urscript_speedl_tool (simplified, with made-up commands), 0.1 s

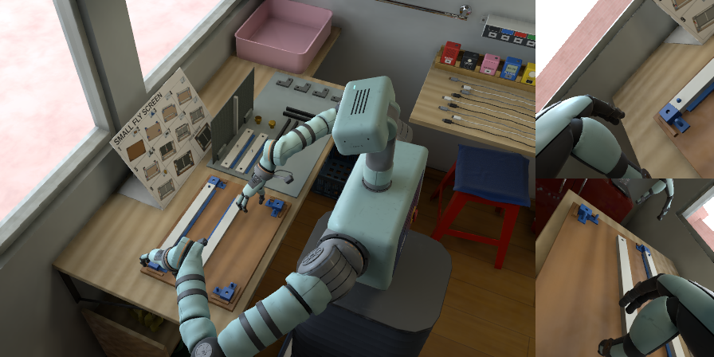R -49 1309 1040, 1 100 -3, -85 -1 -53, 46, tips 13 10 105, 18 68 105, 4 69 105. L -299 1254 769, -9 99 5, 90 10 -42, 81, tips 13 10 103, 18 -89 104, 3 -90 105. Base. Camera 1384, 0 75 66, 100 0 0

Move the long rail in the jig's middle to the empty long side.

right: speedl(in_tool([-0.001, 0.076, -0.006, -0.08, 0.00, 0.68]), a=5)
right: rq_move(108)
right: set_thumb([0.000, 0.000, 0.000])
right: set_index([0.000, 0.000, 0.000])
right: set_middle([0.000, 0.000, 0.000])
left: speedl(in_tool([0.000, 0.000, 0.000, 0.00, 0.00, 0.00]), a=5)
left: rq_move(0)
left: set_thumb([0.000, 0.000, 0.000])
left: set_index([0.000, 0.000, 0.000])
left: set_middle([0.000, 0.000, 0.000])
set_base([0.000, 0.000, 0.00])
